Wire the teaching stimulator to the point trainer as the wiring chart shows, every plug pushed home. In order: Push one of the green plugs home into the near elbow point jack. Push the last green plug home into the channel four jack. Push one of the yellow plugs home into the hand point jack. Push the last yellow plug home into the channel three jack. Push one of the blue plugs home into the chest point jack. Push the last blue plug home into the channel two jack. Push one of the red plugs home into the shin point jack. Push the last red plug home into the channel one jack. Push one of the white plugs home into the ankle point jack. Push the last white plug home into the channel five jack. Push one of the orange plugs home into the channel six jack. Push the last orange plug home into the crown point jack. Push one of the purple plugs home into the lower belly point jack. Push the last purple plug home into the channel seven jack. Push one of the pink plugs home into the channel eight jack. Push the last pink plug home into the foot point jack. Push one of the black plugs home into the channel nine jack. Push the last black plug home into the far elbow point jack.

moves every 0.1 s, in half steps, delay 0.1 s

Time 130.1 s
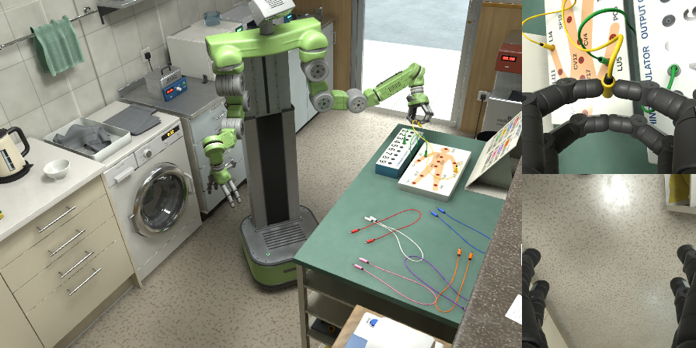C535 R438797642503600504569500428126t518426647i518574647m482574647r482426647e449756713 L668786734500579439428542555006t518510631i518488630m482494629r482506630e595758761

L471518523500484532500i500508495
L473520521501482530500
L475522519501482530500
L477524517502482532500
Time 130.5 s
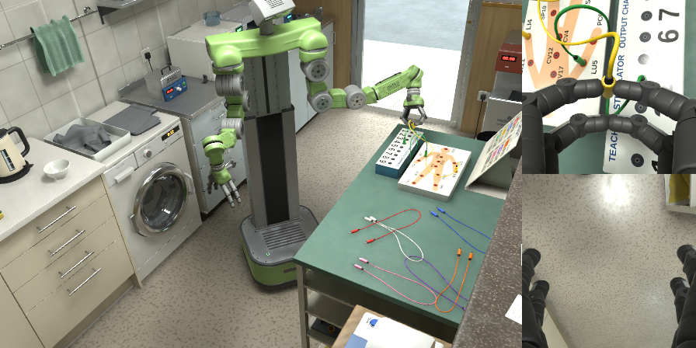C535 R438797642503600503569500428126t518426647i518574647m482574647r482426647e449756713 L662790739489578438413523544006t518510631i518488630m482494629r482506630e594754763

L479526515502484530500
L483532511503486524500
L488532509503490518500
L492520506501494510500t500495497i500507496
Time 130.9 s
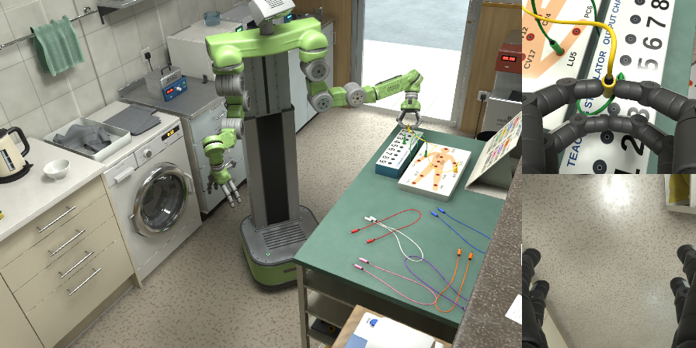C535 R438797642503600503569500428126t518426647i518574647m482574647r482426647e449756713 L658797742480576438406503534006t518510630i518488630m482494629r482506630e595753764

hold
hold
hold
L498498500
